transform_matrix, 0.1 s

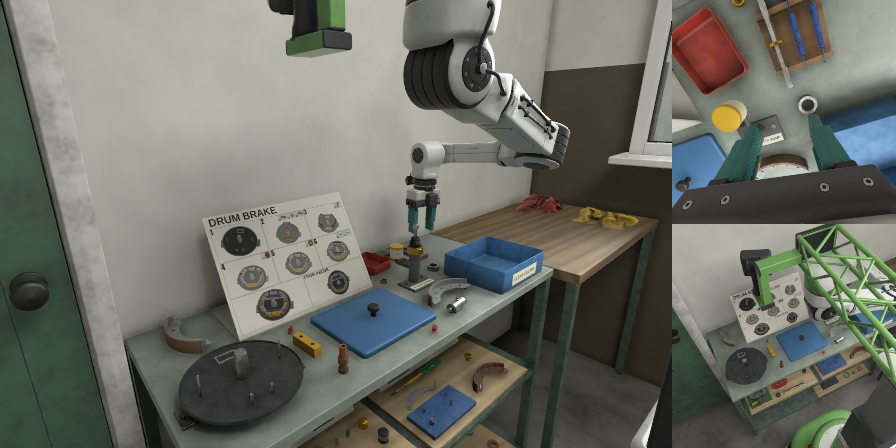R 659 -352 947, 3 2 -100, -15 -99 -2, 57. Base. Camera -78 554 1313, 76 -59 -29, -62 -78 -3
matrix: 0.988 -0.153 0.033 0.659 -0.153 -0.988 0.017 -0.352 0.030 -0.021 -0.999 0.947; gripper: 0.057
base: 0.000 0.000 0.000

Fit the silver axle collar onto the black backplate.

matrix: 0.987 -0.161 0.014 0.652 -0.161 -0.987 -0.004 -0.380 0.015 0.001 -1.000 0.902
